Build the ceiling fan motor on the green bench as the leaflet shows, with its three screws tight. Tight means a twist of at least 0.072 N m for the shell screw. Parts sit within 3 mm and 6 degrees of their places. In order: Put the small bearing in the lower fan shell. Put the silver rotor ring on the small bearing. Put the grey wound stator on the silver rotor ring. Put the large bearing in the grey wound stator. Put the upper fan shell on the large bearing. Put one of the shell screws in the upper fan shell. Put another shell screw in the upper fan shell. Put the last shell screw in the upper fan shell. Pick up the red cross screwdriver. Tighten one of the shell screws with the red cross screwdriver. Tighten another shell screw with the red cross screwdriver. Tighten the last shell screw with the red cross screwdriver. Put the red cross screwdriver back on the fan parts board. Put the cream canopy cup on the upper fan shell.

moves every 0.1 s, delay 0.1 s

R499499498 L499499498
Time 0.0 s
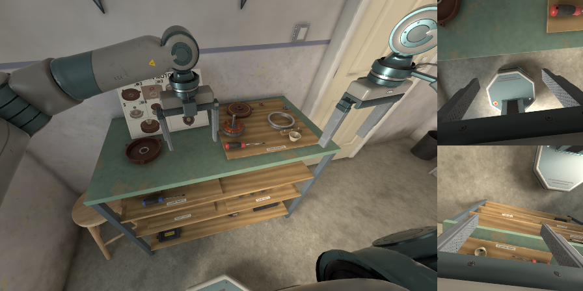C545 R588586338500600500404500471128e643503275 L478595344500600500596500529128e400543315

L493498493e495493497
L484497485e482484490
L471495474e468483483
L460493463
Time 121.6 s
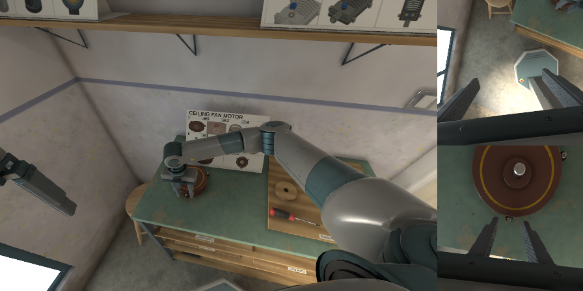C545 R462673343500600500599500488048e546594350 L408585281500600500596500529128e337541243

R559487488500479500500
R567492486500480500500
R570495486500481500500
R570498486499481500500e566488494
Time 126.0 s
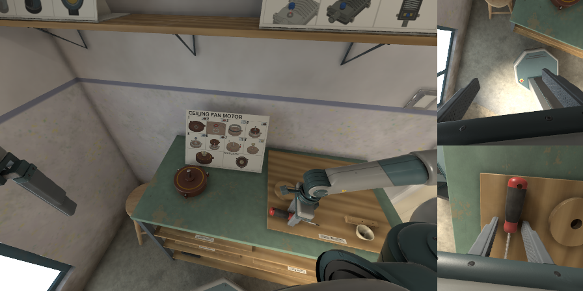C545 R575683321499600500529500596048e645570304 L408585281500600500596500529128e336541243

R500499499500500500460 L500500499500500500460
R500499499500500500460 L500499499500500500460
R500499499500500500490 L500499498500500500472
R500499499500500500490
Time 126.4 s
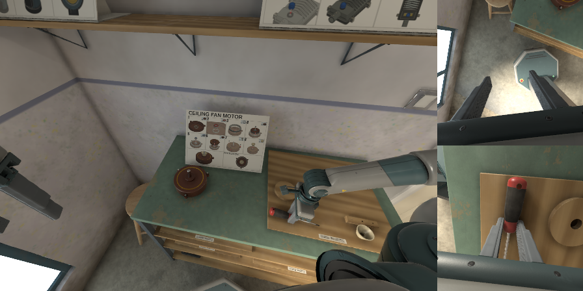C545 R575683321499600500529501596026e645570304 L408585281500600500596500529063e336541243

R500499499500500500490
R500494499 L505500502500498500500
R499484500501500501500 L513502508498495499500
R495474503502498505500 L525505518496490498500
R487467508503495511500 L537507526494485497500
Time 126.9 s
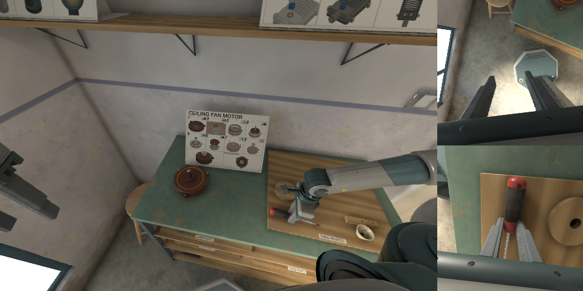C545 R575681321499600500529500596026e646570303 L409585282500600499595500531060e337541246

R477462515504492516500 L547509533493481496500e527496562
R467458522504490520500 L553510536492479496500e530496563
R459454529505490520500 L555510538492478495500e532497559
R455452532504491519500 L555510538493478494500
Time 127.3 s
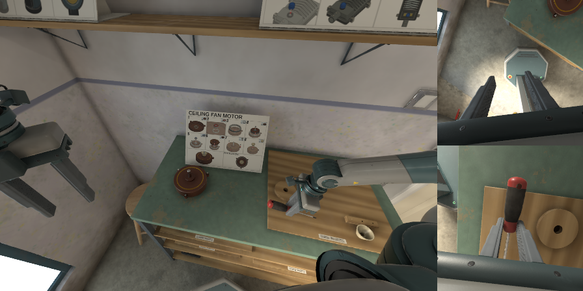C545 R569670325485599503522501598026e650565296 L423587292504600491587500549060e344540264

R452452533503492519500 L555510539493478493500
R450453533503491520500 L555510539494478493500
R450454533502491521500 L555510539494478492500
R450455533502490522500e490495519 L556509539495478492500e531509537
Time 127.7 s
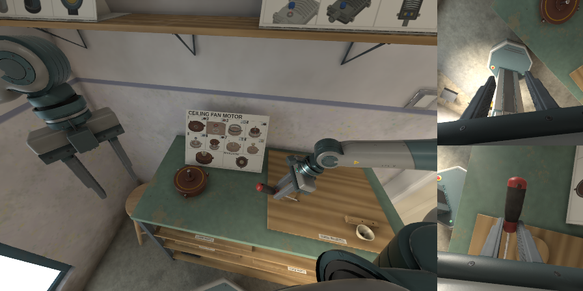C545 R554655336463593504512501599026e650562297 L441591305513598484573501569060e355540281

R451455532501490523500 L556509540495477492500e530510534
R451454532501490523500 L556509541496477492500e532510533
R452454531500491523500 L556509541496477491500e531512530
R454455530500491522500 L555509541497478490500
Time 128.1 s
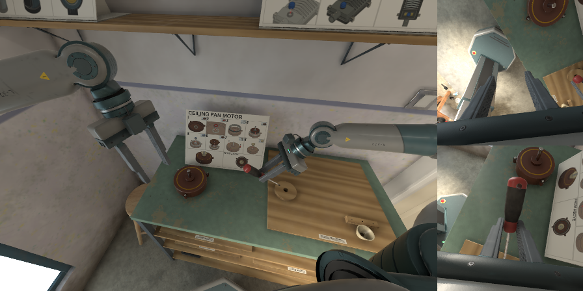C545 R538640347441581499500501600026e646561303 L459594318525595483553501585060e366543294

R459460526500492519500 L555509542498478490500
R467468520499493516500 L555509542499478490500
R477477512499496511500 L556508543499477490500
R488487506500498506500 L556508543499477490500
